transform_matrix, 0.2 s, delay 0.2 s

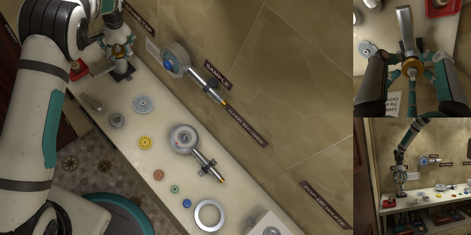R 695 188 135, 0 0 -100, 100 4 0, 58, tips 0 -37 146, 35 -11 147, 22 30 147, -21 30 146, -35 -12 147. Camera 140 -204 1073, 39 8 -92, 41 -91 10
matrix: -0.043 0.999 0.001 0.695 0.999 0.043 0.004 0.188 0.004 0.001 -1.000 0.135; gripper: 0.058; thumb: 0.000 -0.037 0.146; index: 0.035 -0.011 0.147; middle: 0.022 0.030 0.147; ring: -0.021 0.030 0.146; little: -0.035 -0.012 0.147

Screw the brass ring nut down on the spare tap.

matrix: -0.754 0.657 -0.003 0.695 0.657 0.754 0.001 0.187 0.003 -0.001 -1.000 0.136; index: 0.035 -0.012 0.146; ring: -0.021 0.029 0.146
